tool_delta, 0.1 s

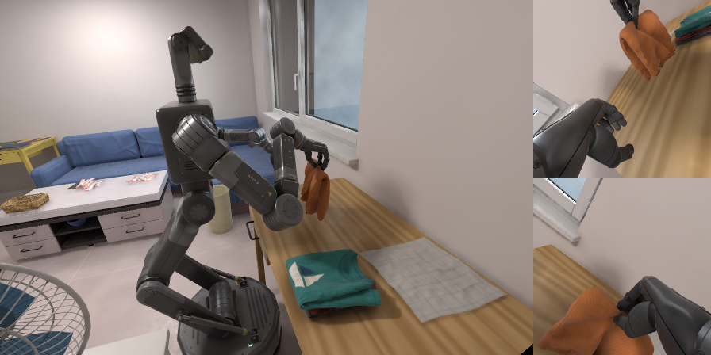R 184 344 896, 23 97 5, 94 -24 23, 0, tips 15 36 124, 21 49 125, 2 47 125, -13 47 121, -28 49 109. L 46 455 1171, 16 98 -8, -88 18 43, 33, tips 15 -23 124, 21 -71 125, 4 -71 125, -12 -71 122, -28 -73 109. Base. Camera 1362, -3 39 92, 100 7 0

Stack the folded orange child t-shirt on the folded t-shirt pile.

R473513498499500500501t504530486i498481491m503492495r500501500l500501500 L500500500500500500501t500500500i500500500m500500500l500500500 B500500500
